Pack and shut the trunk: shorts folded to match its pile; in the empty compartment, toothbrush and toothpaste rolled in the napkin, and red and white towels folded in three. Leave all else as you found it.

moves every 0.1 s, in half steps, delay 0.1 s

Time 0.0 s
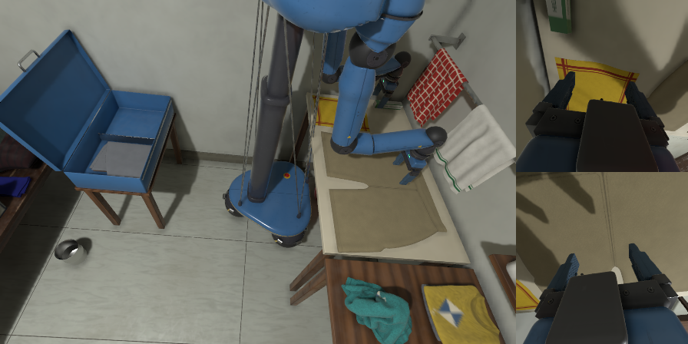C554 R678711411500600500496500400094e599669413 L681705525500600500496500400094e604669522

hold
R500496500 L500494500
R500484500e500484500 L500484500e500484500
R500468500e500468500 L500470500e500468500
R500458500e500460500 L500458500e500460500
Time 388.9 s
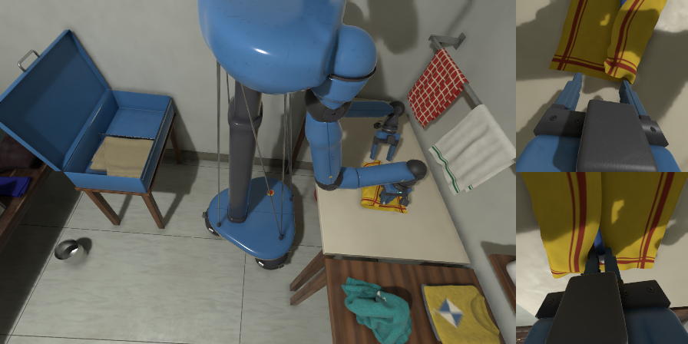C554 R662731387500600499600500499014e583681381 L669722438498585447400500504070e591680481

R488500499487514500500
R488500499489510501500
R489500501489508501500
R489500501489508501500
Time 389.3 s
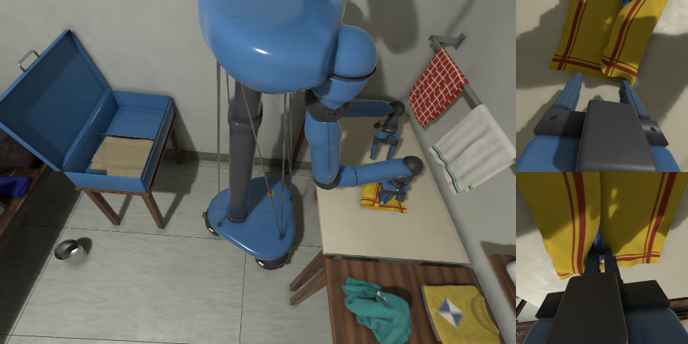C554 R660731387499600490599500489014e582682382 L669722439498585447400500504070e591680481

R487500502492508502500
R487500500495506503500
hold
R498500501500502500500
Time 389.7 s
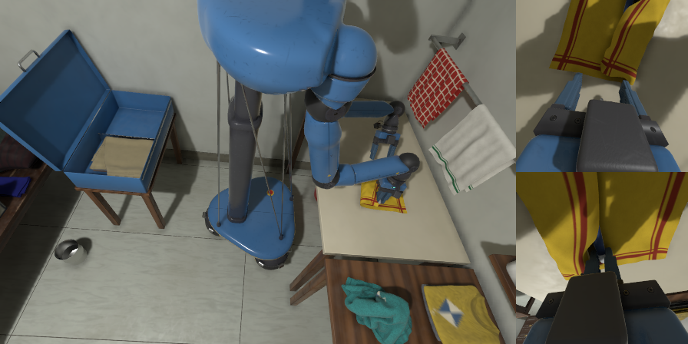C554 R658731388497599485599500484014e581682382 L669722438498585447400500504070e591680481

hold
R500500500
hold
R500500500500500500510
R500500500500500500507
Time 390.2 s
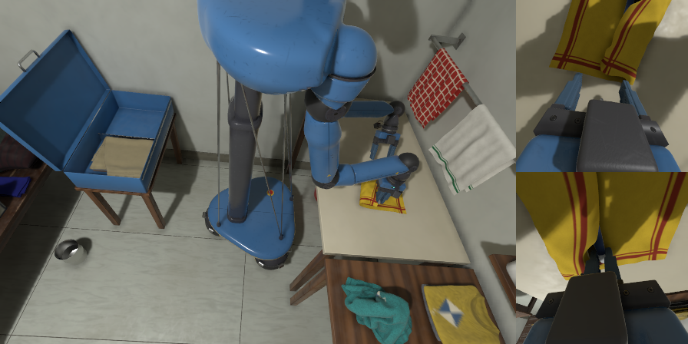C554 R658731388497599485599500483014e581682382 L669722438498585447400500504070e591680481

hold
hold
hold
hold
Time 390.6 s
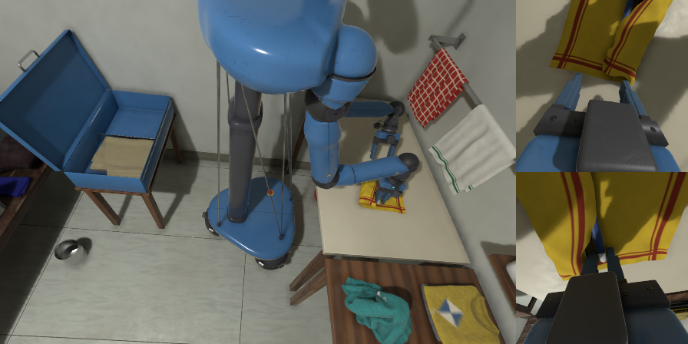C554 R658731388497599485599500483021e581682382 L669722438498585447400500504070e591680481

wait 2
R502482499504500498506 L511498495509500500460
R503466496506500499500 L524496490518500500460
R504462496508500498500 L527494487522500500460
R509466496510500497500 L529496486524500499500
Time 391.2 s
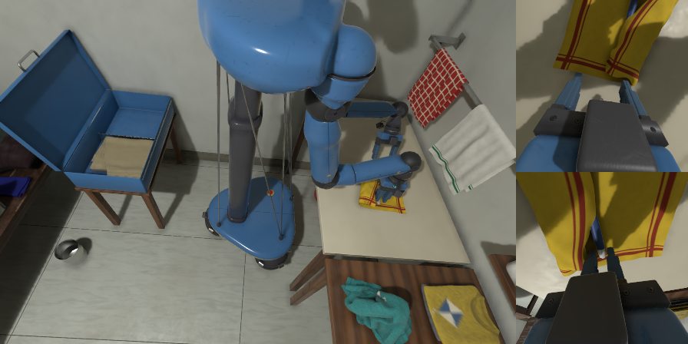C554 R658727387498599488599500483026e581682382 L672722437498589455400500504064e596677478

R530476494511500499500 L534498483526504498471
R554486491511498499500 L540498478526508498500
R564490490511498499500 L544498476526508498500
R564492490511498499500 L545500478528508497500
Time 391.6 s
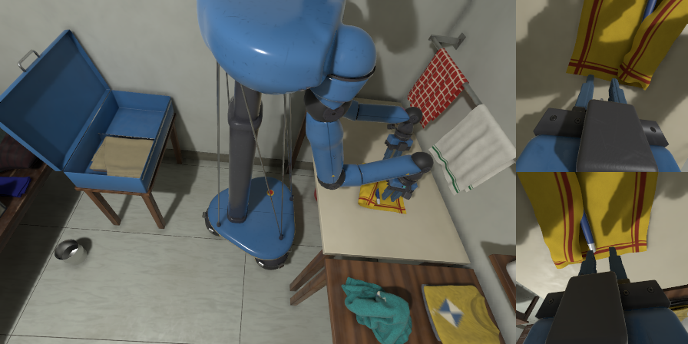C554 R665722386499600495599500484027e587680381 L679721433498596471400500507028e604673472

R562500494 L542504477525508496500
R559508493501496497500 L540508478522508496500
R557510494 L538510479522506496500
R555510495500496500500 L538508481521506496500
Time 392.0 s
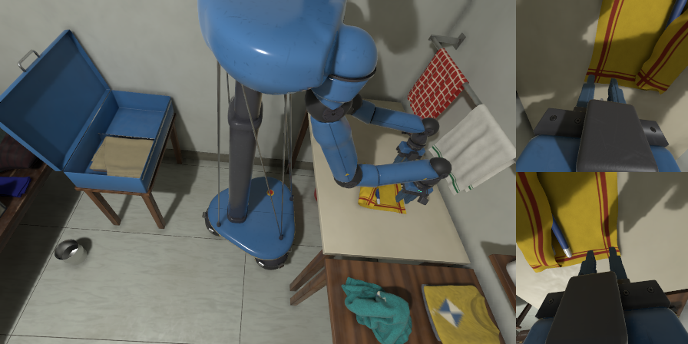C554 R680723384500600500599500486027e602672380 L690723428499600492401500514027e618659461

R534506496 L523504488513504498500
R511500499
hold
hold
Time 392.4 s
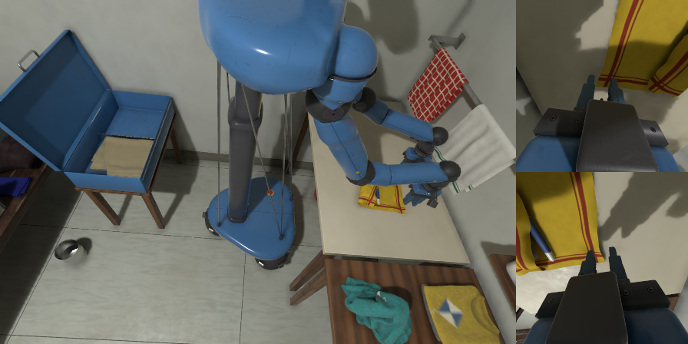C554 R687724383499600500599501488027e607669380 L694724426500600500401500516027e622654457

hold
hold
R495514498501496502500 L500514500501502502500
R490524498500494504500 L498526501500506504500
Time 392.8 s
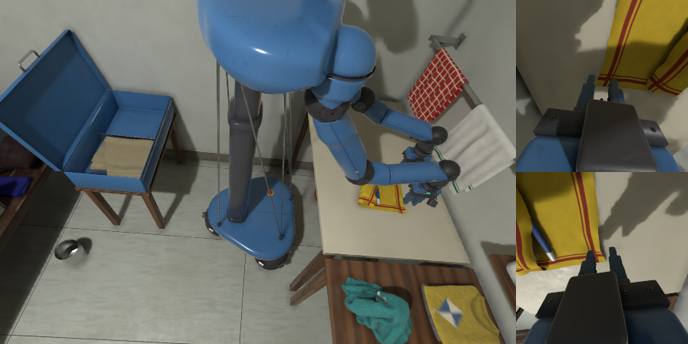C554 R686724383500600500599500488027e607670380 L694724426500600500401500516027e622653457

R488528499500494504500 L498526501500508504500
R488526499502494504500 L498526501502506504500
R491526500501496502500 L500524500
R497522499 L499520498
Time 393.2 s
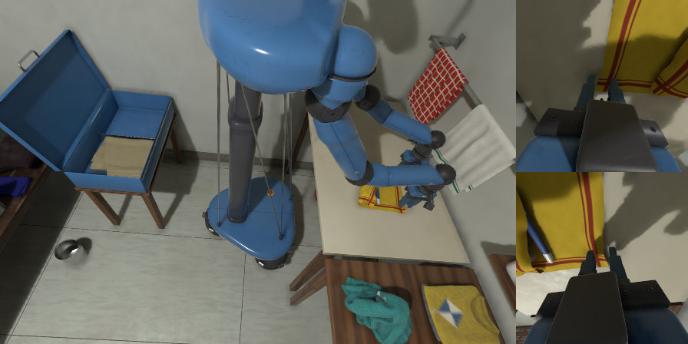C554 R684730383496600501600504493027e606670380 L694731426496600501402496521027e626648456

R500512500 L500512500
hold
L500502500
hold
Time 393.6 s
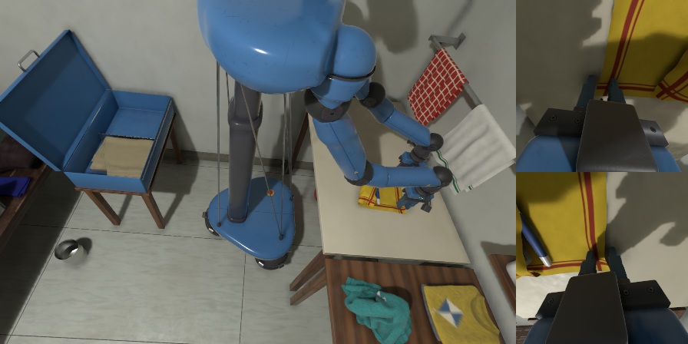C554 R684732383497600500600503493027e606670380 L694732426497600501402497521027e627647455

hold
hold
R497502499500500500497 L498502501500500500497
R496502500 L496502502
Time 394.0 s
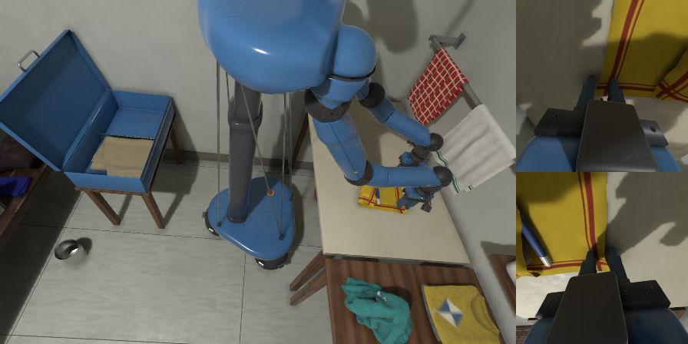C554 R684732383497600500600503493027e606670380 L693732426497600501402497521027e626647456

R494502501 L494502501
R492502502 L492502502
R491502500501500502497 L492502502499500503497
R493502499500500504500 L494502501
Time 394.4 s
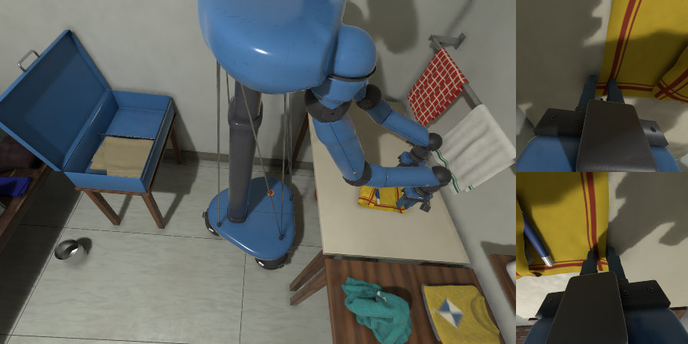C554 R682732383497600500600503493021e605671380 L692732426496600501402496521021e625649456

R496502500500500504497 L495502503502500504497
R494502501500500504500 L494502501503500505500
R491502500500500504497 L492502502500500504497
R491502500 L490502503
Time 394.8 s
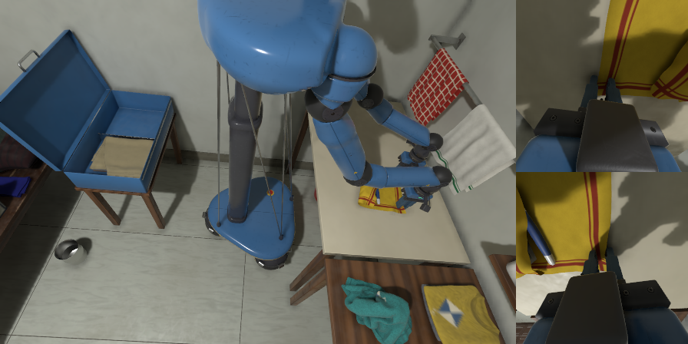C554 R682732383494600500600506493016e605670380 L692732426494600501402494520016e626648456

R492502502501500502497 L492502502501500502497
hold
R496502500500500500497 L496502502500500500497
hold
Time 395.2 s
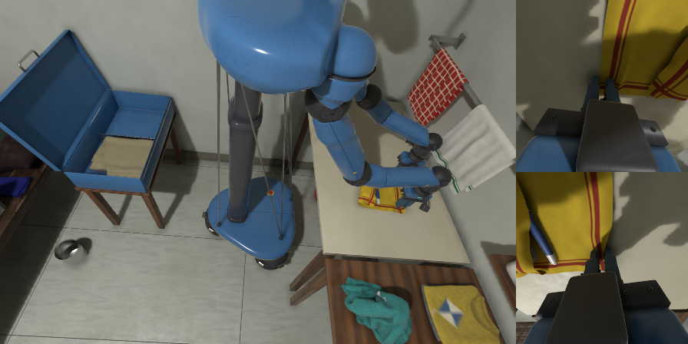C554 R681732383494600501600506493011e605671380 L691732426494600501402494521011e625650456

R497502499501500502497 L498502501501500502497
hold
R500502500500500500497 L498500501500500500497
hold
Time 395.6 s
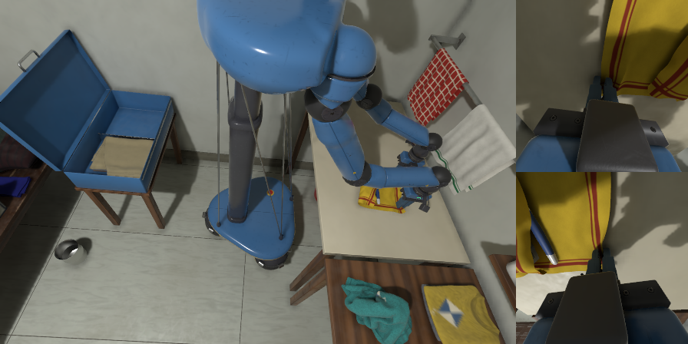C554 R681732383494600501600506493004e605671380 L691732426493600501402493521004e625650456

L500502500
hold
hold
hold
R500502500
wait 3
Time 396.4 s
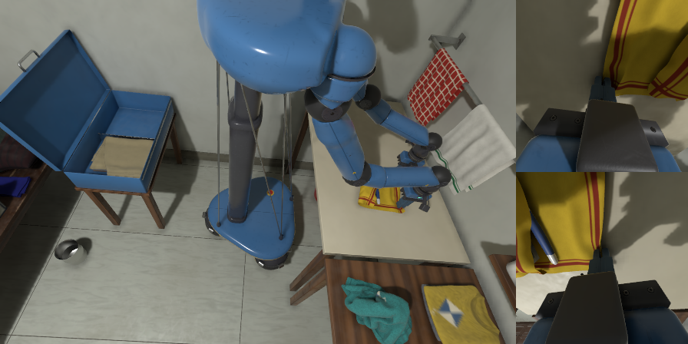C554 R681732383493600501600507493004e605671380 L691732426493600501402493521004e625650456

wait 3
L508492498498500492523
L511482499497500486500
L506486499
hold
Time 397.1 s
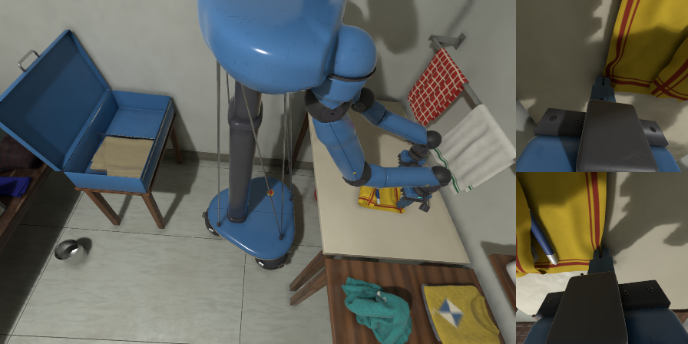C554 R681732383493600501600507493003e605671380 L692730426499600500402500521004e621655458

hold
hold
L500500500499500498500
hold
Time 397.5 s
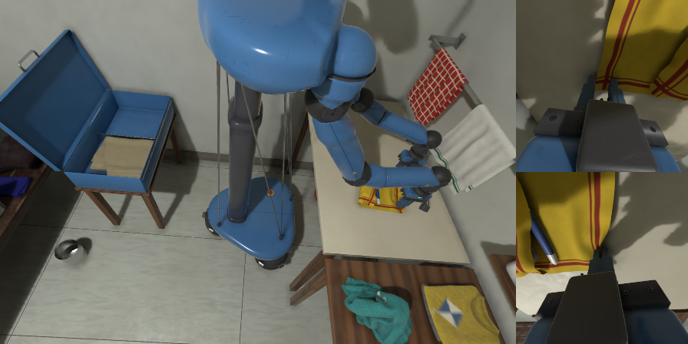C554 R681732383493600501600507493003e605671380 L692730426500600500402500521027e620656458

hold
hold
L508508498502504504500
L513514498503508505500
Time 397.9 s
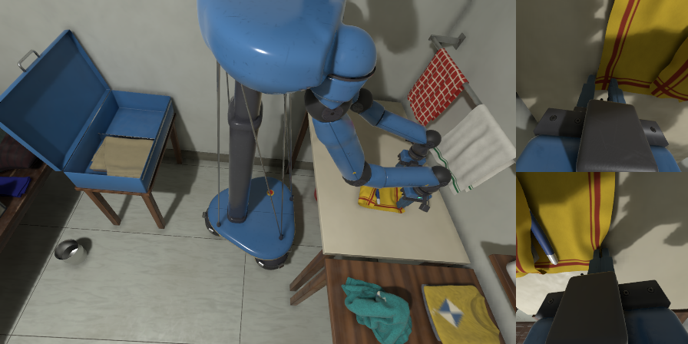C554 R681732383493600501600507493003e605671380 L693731426499600500402499522027e622653457

L508510498
L502506499
L500504500
L500504500
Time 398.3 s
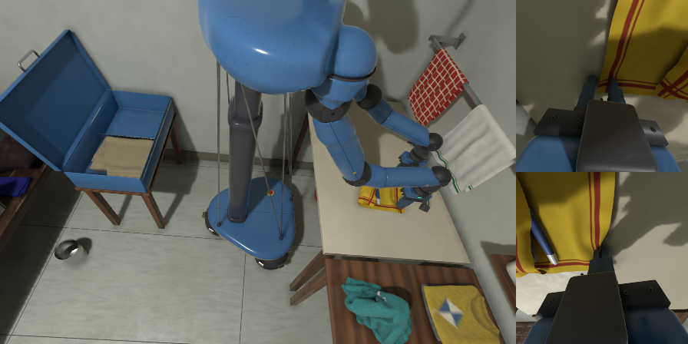C554 R681732383493600501600507493003e605671380 L694732426498600501403498524027e625649456

hold
hold
hold
L498504501500500500497
L496504502
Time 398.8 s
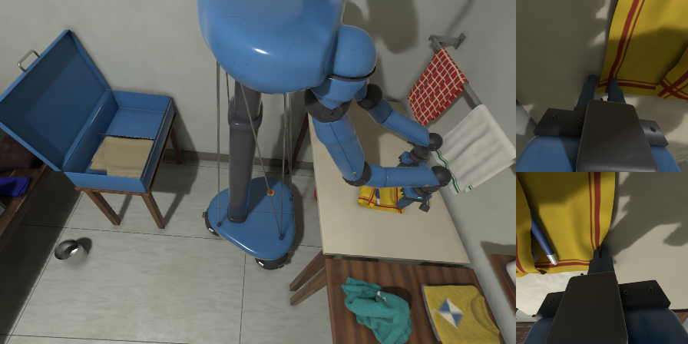C554 R681732383493600501600507493003e605671380 L694732426498600501403498524027e625649456

L494504501
L492504502499500503497
L492504502499500503497
L495504503501500502500
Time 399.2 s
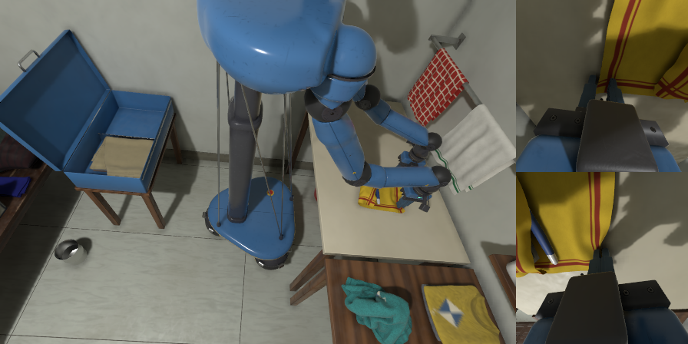C554 R681732383493600501600507493003e605671380 L692732426497600500403497524021e624651457

L494504501502500504497
L492504502
L492502502502500504497
L492502502501500506500
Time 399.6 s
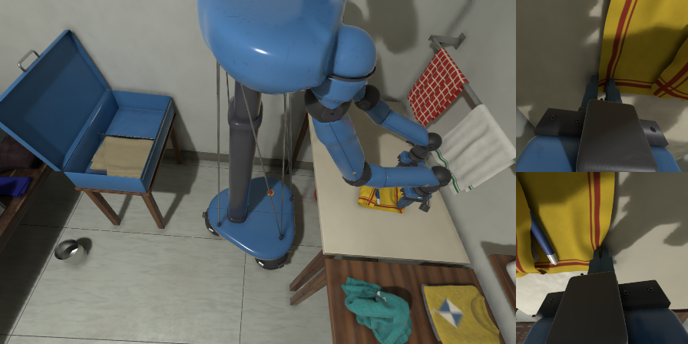C554 R681732383493600501600507493003e605671380 L691732426495600501403495524016e624650456

L496504502500500504497
hold
L496504502500500500497
hold
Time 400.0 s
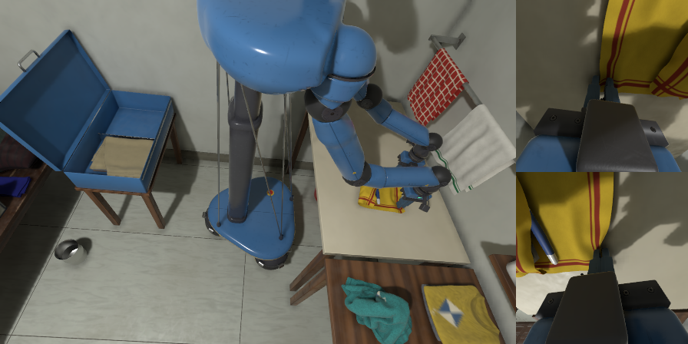C554 R681732383493600501600507493003e605671380 L691732427494600501403494524010e625649456

L498504501501500502497
hold
L500504500500500500497
hold
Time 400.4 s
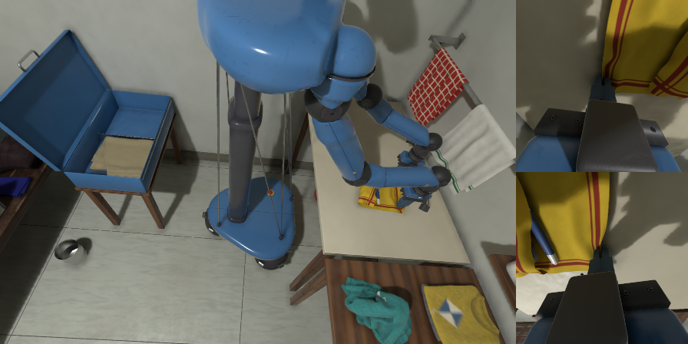C554 R681732383494600501600506493003e605671380 L691732427493600502403493524002e625649456

hold
hold
L500502500
hold
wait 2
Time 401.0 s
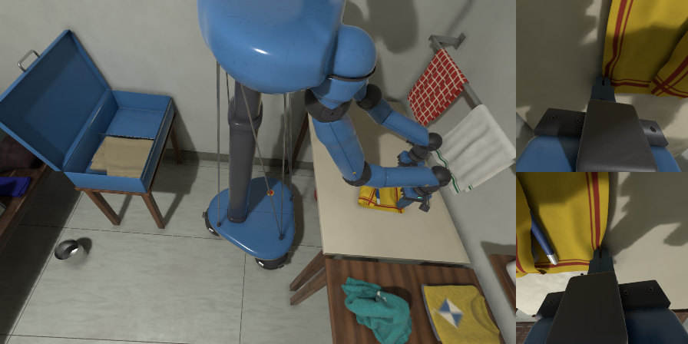C554 R681732383493600501600507493003e605671380 L691732427493600501403493524002e625649456

R500500500500502500500 L500500500
R498498501 L500498500499500498500
R498498501 L500496500
R498496501499502498500 L498496501
R498496501 L500494500501500497500
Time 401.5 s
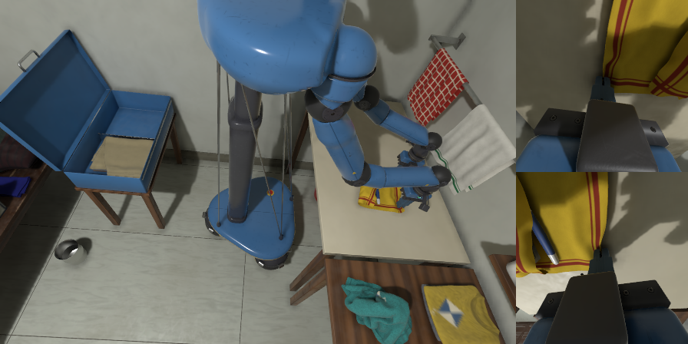C554 R680732383493600500599507492002e604671380 L691732427494600501403494524002e624651457

R499496503501502497500 L500494500
hold
hold
hold
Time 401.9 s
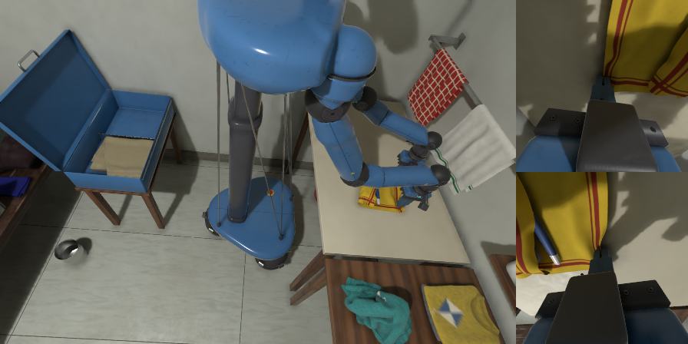C554 R680731384495600501599505491002e603672380 L691731427495600502403495524002e623653457

hold
R496484500500502500500 L496484502
R489470501500504500500 L490470503
R484464504500504500500 L484464504499500498500
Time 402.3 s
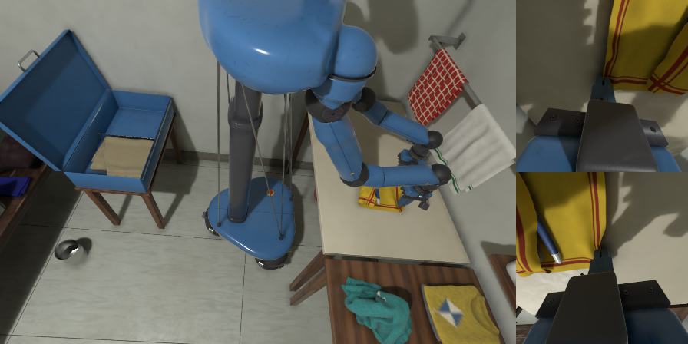C554 R680729384495600501599505490002e603672380 L690729427495600501403495524002e622654457

R482462504499504498500 L481462503
R479462504499504498500 L479462504499500498500
R479464504499504498500 L479462504499500498500
R476464505499504494500 L476464505500500496500
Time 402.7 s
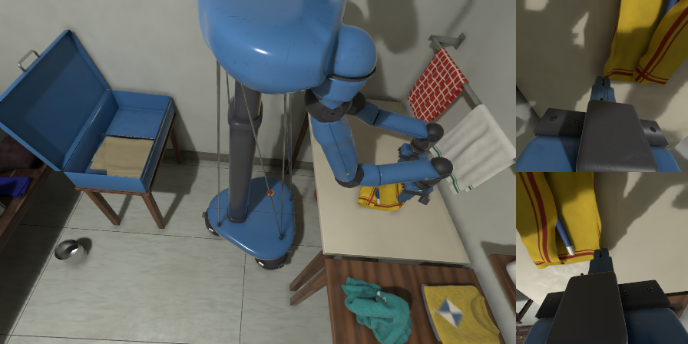C554 R675719385497600500599503486002e598675380 L685719428497600501403497524002e614662460

R470464506500504491500 L471466505498500492500
R467464505499504489500 L465468506497500490500
R465466506497506490500 L465468506496500488500
R463474507496506488500 L465474506496500488500
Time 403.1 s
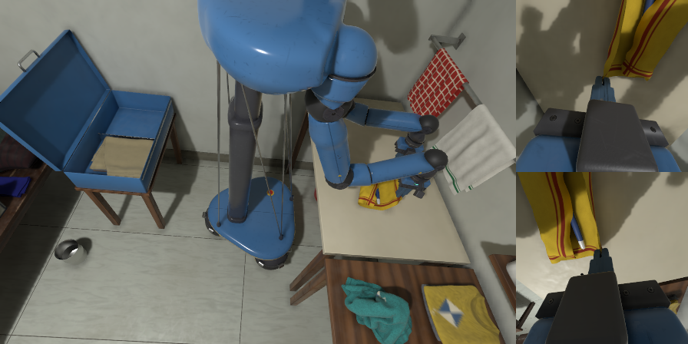C554 R668711386505600499598495483002e590679380 L678712429505600498403505524002e605670463

R463482507497504486500 L463482507497500486500
R463486507497504486500 L463484507497500486500
R467486505498504487500 L465486506497500486500
R479492504498502492500 L478492504
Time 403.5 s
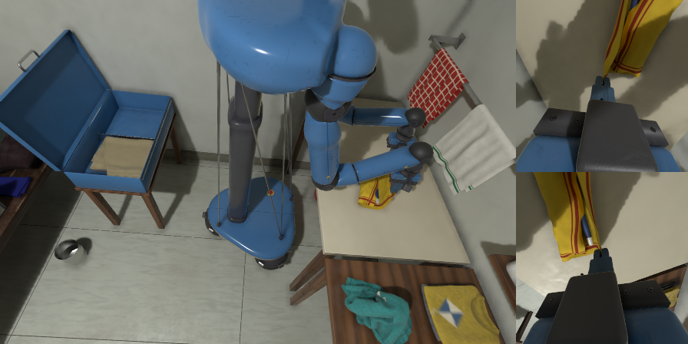C554 R660708387516599497597484480002e578683381 L670708431516599496404517524002e594677467

L492498502499500498500
hold
hold
R500500500
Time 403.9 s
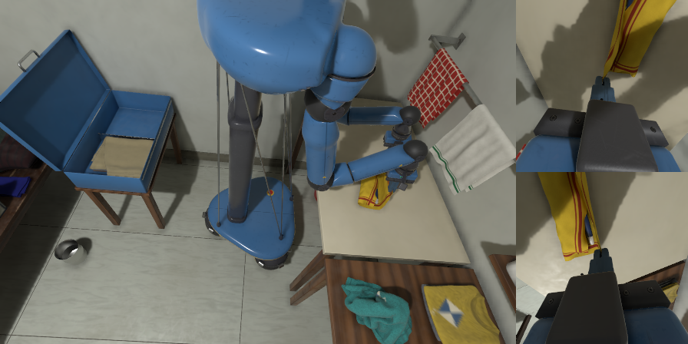C554 R659708388517598496596483479002e577683381 L670708431517598496404517524002e593677468

hold
hold
R498498501
hold
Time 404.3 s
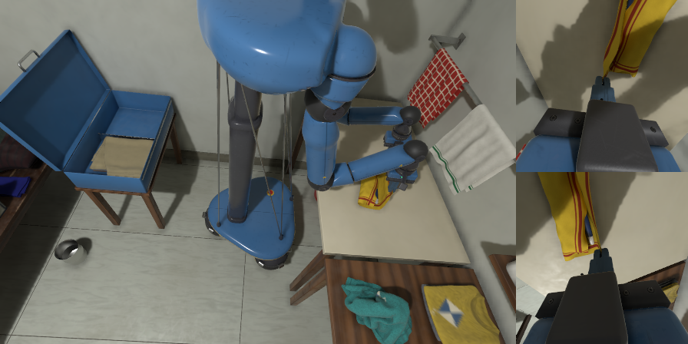C554 R659707388517598496596483479002e577683381 L669707431517598496404517524002e593677468

hold
R484502504497502490500 L484502504497500490500
R468504507495504480500 L467504505495500480500
R460502509496504478500 L460502509496500478500
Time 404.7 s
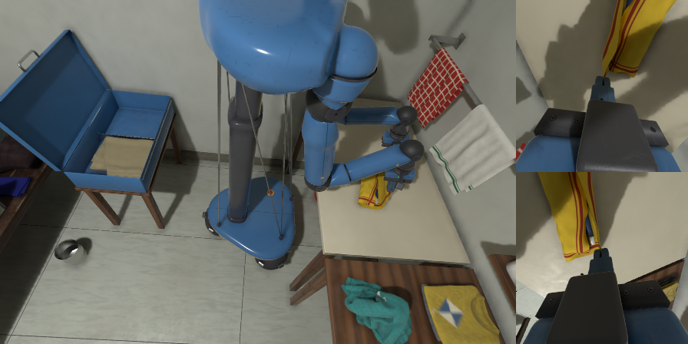C554 R657708388522598495595478479002e574684380 L667708431522597494405522524002e590679469

R460504509496504478500 L462502508496500478500
R465512506496502478500 L465510506494500479500
R469518504494502479500 L470518506494500479500
R471520505494500479500 L470522506496500478500
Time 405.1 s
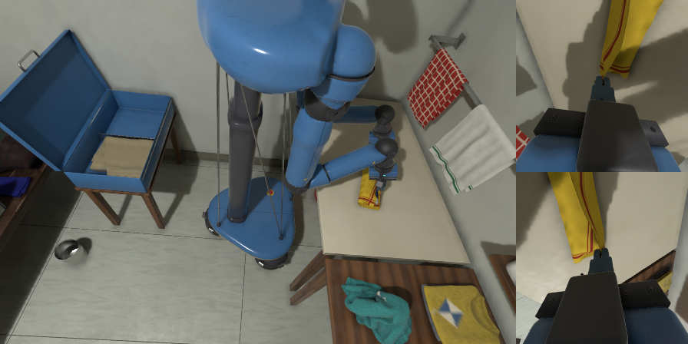C554 R648710390540591490588459478002e552686377 L658710433540591490411541522002e571685478

R470520508496500478500 L470522506496500478500
R472522507496500479500 L472522507495500480500
R474524506496500482500 L476524505495500480500
R478526504496500482500 L479526506496500482500
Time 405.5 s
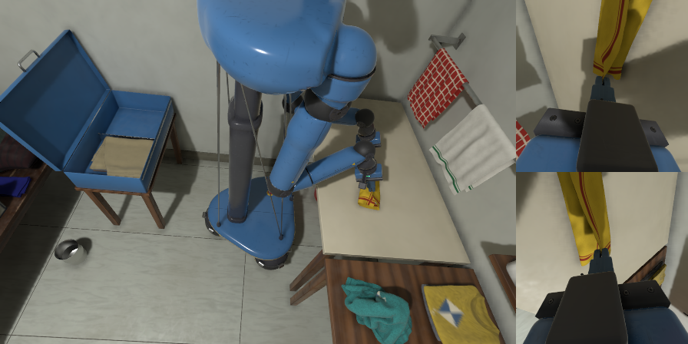C554 R641715391553583486581445479002e538685371 L652715435554583487419555520002e557686486

R480526505496498484500 L480526505495500485500
R484526504496500487500 L484524504496500487500
R487522502497500490500 L488522504497500490500
R494512501 L494512501499500494500
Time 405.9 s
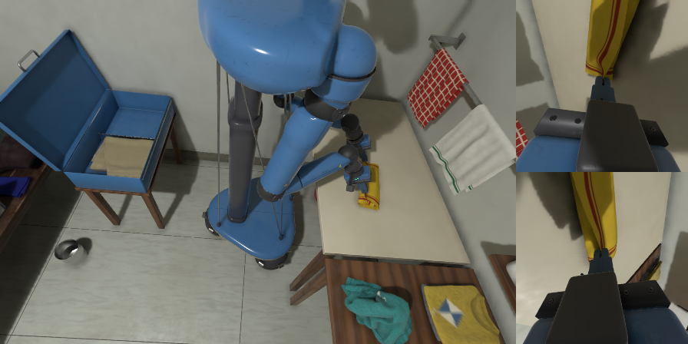C554 R638721392561577484575437481002e531683367 L649720435561578485425563518002e550686491

L498504501
R500500500
L500500500
hold
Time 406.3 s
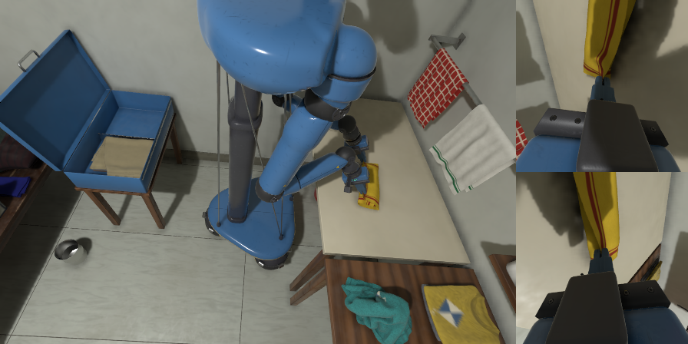C554 R638721392562577485575436481002e530682365 L648721436563576485426564518002e548685493

R496502502499500498500 L496502500499500498500
R494504501500500496500 L494504501498502496500
R494504501499500494500 L493504504498502496500
R492504502 L493504504500500496500
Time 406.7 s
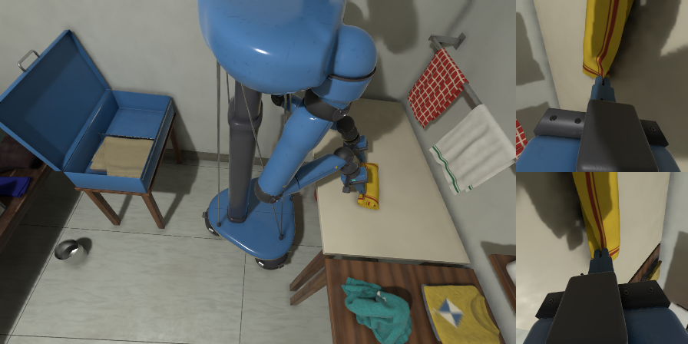C554 R637722393564575484573434482002e529682364 L647722436564575483427566518002e547685494

R493504504498500496500 L494504501500500496500
R494504501498500496500 L494504501498500496500
hold
L498500501499500498500
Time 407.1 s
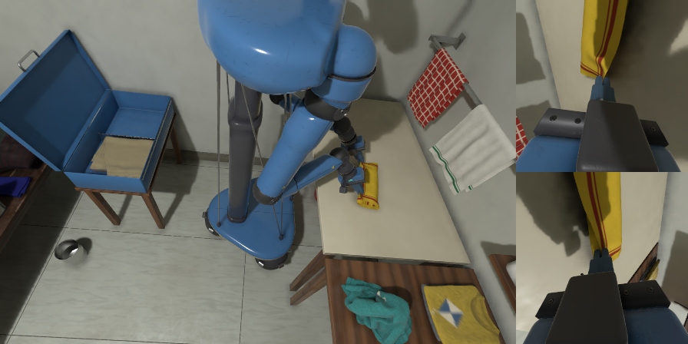C554 R635723393566573483571432482002e528681362 L646723436566573483429568518002e545685496

hold
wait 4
R502500499
hold
hold
